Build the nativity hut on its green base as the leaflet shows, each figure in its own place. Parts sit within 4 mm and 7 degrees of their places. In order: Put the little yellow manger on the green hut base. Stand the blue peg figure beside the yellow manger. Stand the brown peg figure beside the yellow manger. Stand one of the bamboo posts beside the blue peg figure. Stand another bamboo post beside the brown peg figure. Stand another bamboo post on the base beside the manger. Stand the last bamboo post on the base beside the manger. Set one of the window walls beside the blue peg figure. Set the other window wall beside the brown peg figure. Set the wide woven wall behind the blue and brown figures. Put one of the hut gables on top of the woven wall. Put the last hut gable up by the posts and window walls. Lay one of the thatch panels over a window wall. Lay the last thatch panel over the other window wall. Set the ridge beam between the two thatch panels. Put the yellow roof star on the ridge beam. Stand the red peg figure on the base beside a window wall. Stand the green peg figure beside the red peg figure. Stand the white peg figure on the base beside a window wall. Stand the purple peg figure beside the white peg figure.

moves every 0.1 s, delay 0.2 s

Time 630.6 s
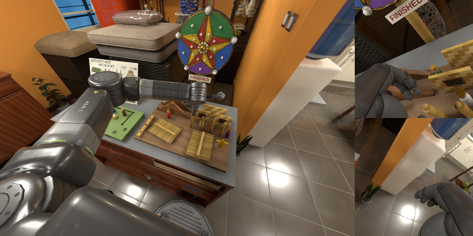C547 R623536286500600500550500587096t515488623i521606624m504606625r487607622l472604602e618512190 L518611369500600504503504400032t515477624i524430625m506430625r490459566l478461560e440554334 E520546

L500522500500500501500
L499521500
L499516500
L499508499e501502500
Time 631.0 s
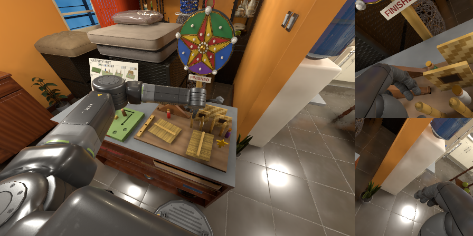C547 R623536286500600500550500587096t515488623i521606624m504606625r487607622l472604602e618512190 L519619369499600504503504400032t515477624i524430625m506430625r490459566l478461560e442559334 E520546

L499502499e502497501
Le499499500
hold
hold
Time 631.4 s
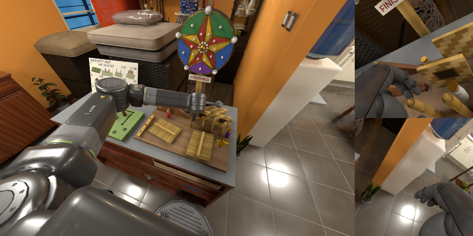C547 R623536286500600500550500587096t515488623i521606624m504606625r487607622l472604602e618512190 L519622369499600504503504400032t515477624i524430625m506430625r490459566l478461560e442559334 E520546

hold
L499500500
Lt500498500i500503500m501502500
Lt500496500i500505500m501505500
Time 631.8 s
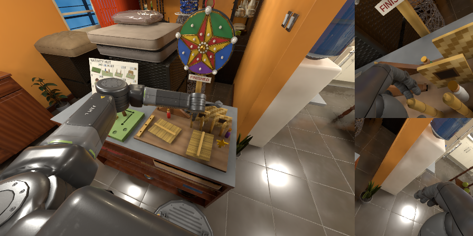C547 R623536286500600500550500587096t515488623i521606624m504606625r487607622l472604602e618512190 L519623369499600504503504400032t515477624i524430625m506430625r490459566l478461560e442560334 E520546

Li500505500
Lt500497500i500505500m500505500
Lt500497500i500505500m500505500
Lt500497500i500505500m500505500
Lt500497500i500505500m500505500
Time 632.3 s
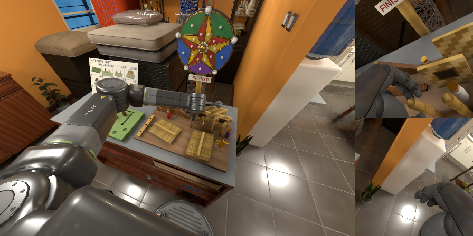C547 R623536286500600500550500587096t515488623i521606624m504606625r487607622l472604602e618512190 L519623369499600504503504400022t515473624i524436625m507436625r490459566l478461560e442560334 E520546

Lt500497500i500505500m500505500
Lt500496500i500505500m500505500
Lt500496500i500506500m500505500
Lt500501500i500503500m500501500
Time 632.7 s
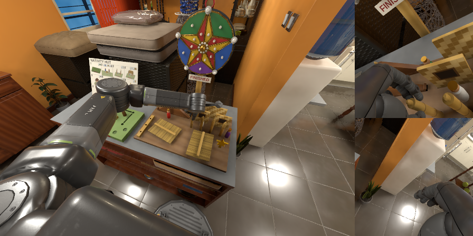C547 R623536286500600500550500587096t515488623i521606624m504606625r487607622l472604602e618512190 L519623369499600504503504400012t515469624i524442626m507442625r490459566l478461560e442560334 E520546

Lt501494498i499503498m499503498r500500499l501499499
Lt501487496i498505497m499505497r500500497l501499497
Lt502482494i498506497m499506496
L499498500t502484495m500506497r500500497l501500497
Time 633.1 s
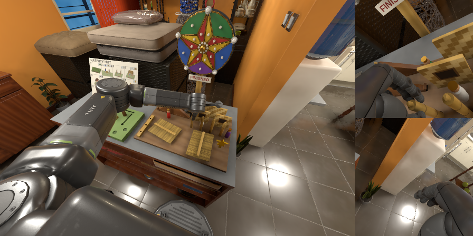C547 R623536286500600500550500587096t515488623i521606624m504606625r487607622l472604602e618512190 L519623369499600504503504400009t515469624i524445625m506445625r490459565l479461559e442560334 E520546

L499492500i498508497m500507497r500500497
L498484500t501485496l500500498
L493475501500499499500r500500497l500500498
L485471504e486483500
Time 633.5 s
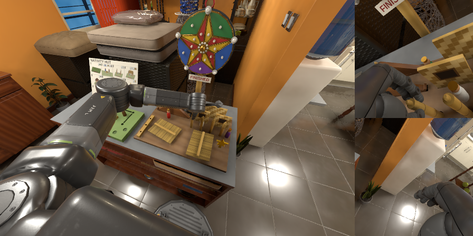C547 R623536286500600500550500587096t515488623i521606624m504606625r487607622l472604602e618512190 L519621369499600504503504400007t515467624i524445625m506445625r490460561l479461556e441558334 E520546

L469477510500498500500r500499497l500499498e474485498
L454486514500497500500e463490495
L445493517500496500500e457495492
L445495518500496500500r500499498l500499498e457498489
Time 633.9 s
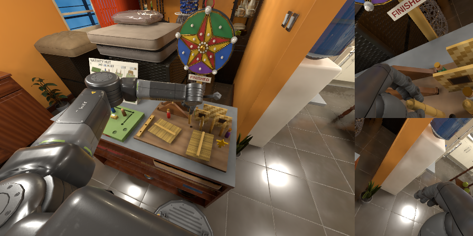C547 R623536286500600500550500587096t515488623i521606624m504606625r487607622l472604602e618512190 L510611372499600504506504400007t515467624i524444625m506444625r490459558l479460553e431553333 E520546

L446496517499496500500e459498487
L446495517500496500500e461497485
L445496517500496500500e461499483
L446495518500496500500e464497482
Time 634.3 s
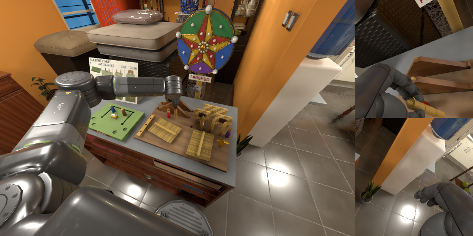C547 R623535286500600500550500587096t515488623i521606624m504606625r487607622l472604602e619512190 L488609379499600503511503401007t515467624i524444625m506444625r490458556l478459551e414552328 E520546

L446496518500496500500e467498481
L445495518500496500500e470498481
L445495518500496500500e471499480
L446497517500496500500e476500482
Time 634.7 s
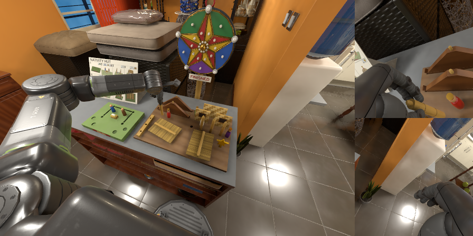C547 R623536286500600500550500587096t515488623i521606624m504606625r487607622l472604602e619512190 L466608386499600503517503401007t515467624i524444625m506444625r490458556l478459551e400551320 E520546

L446495518500496500500e478499482
L447495517500497500500e480499482
L446496517500496500500e484500486
L447496518501496500500e486501486
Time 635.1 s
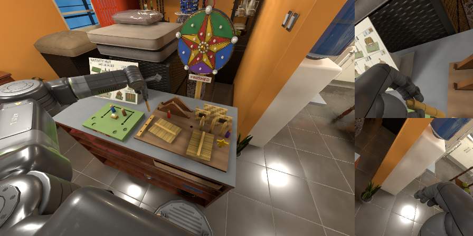C547 R623536286500600500550500587096t515488623i521606624m504606625r487607622l472604602e619512190 L444607394499600503522503403007t515467624i524444625m506444625r490458556l478459551e391551313 E520546

L446496518501496501500e489502489
L447494518500496500500e491498490
L446496517500496500500
L447495518500496500500
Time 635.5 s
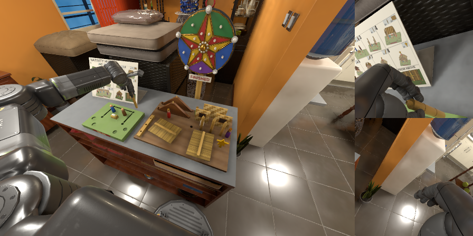C547 R623535286500600500550500587096t515488623i521606624m504606625r487607622l472604602e619512190 L422605401499600503527503404007t515467624i524444625m506444625r490458556l478459551e386551308 E520546

L447495517500496501500
L447496517501496500500
L447497517501496500500
L450501517500497501500
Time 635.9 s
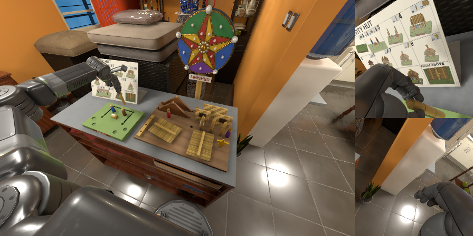C547 R623535286500600500550500587096t515488623i521606624m504606625r487607622l472604602e619512190 L400603408499600502533503405007t515467624i524444625m506444625r490458556l478459551e386551308 E520546

L461513514500497501500
L472525509t500485495r499499500
L486528505e508508507
L495521502
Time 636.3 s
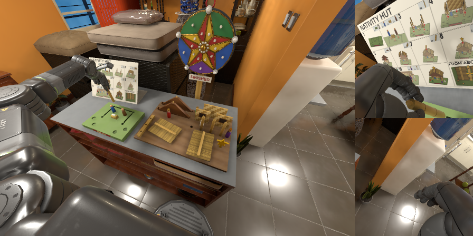C547 R623535286500600500550500587096t515488623i521606624m504606625r487607622l472604602e619512190 L381606414499600502537503407007t515467624i524444625m506444625r490458556l478459551e390554312 E520546

L500511500
hold
L501499499
hold
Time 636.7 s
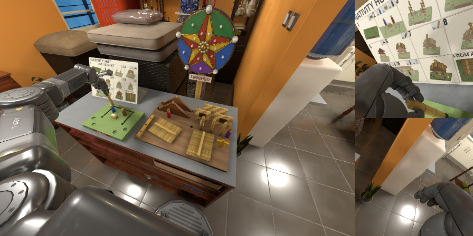C547 R623535286500600500550500587096t515488623i521606624m504606625r487607622l472604602e619512190 L379614415499600503537503407007t515467624i524445625m506444625r490457556l478459551e392555313 E520546

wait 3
L502498500
L503498500
hold
hold
